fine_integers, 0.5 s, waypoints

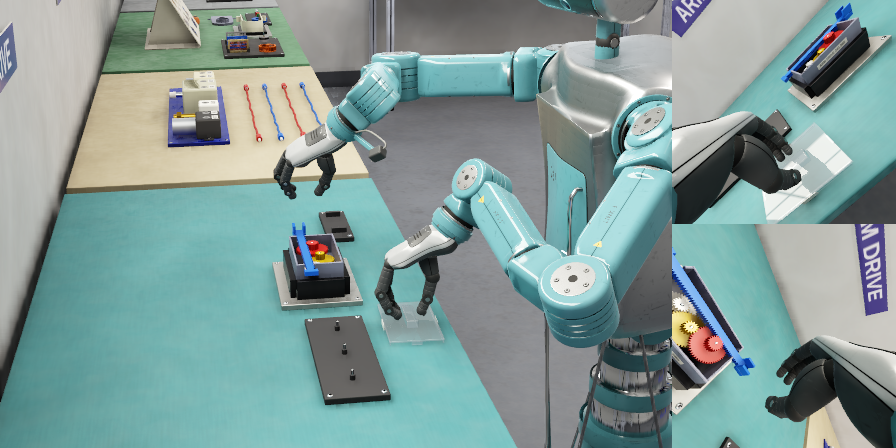R 561 -150 130, 2 -44 -90, 100 0 2, 30, tips 15 24 124, 21 70 125, 4 69 125. L 434 149 30, 0 0 -100, -100 3 0, 24, tips 15 -28 125, 21 -66 125, 4 -67 125. Base. Camera 740 1701 738, -12 -93 -34, -99 13 -1
56097,-14977,13030,19622,19515,-4355,3034,1536,2392,12379,2086,6973,12507,376,6880,12511,43371,14898,2986,-21833,22562,-2,2359,1491,-2798,12454,2101,-6629,12532,427,-6685,12511,0,0,0

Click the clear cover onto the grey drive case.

51016,-25549,14003,19643,19515,-4429,3102,1502,2341,12429,2083,7000,12554,379,6936,12509,43371,14899,2486,-21835,22557,0,7,1501,-3255,12474,2105,-6142,12556,327,-6266,12530,-2,-1,-1
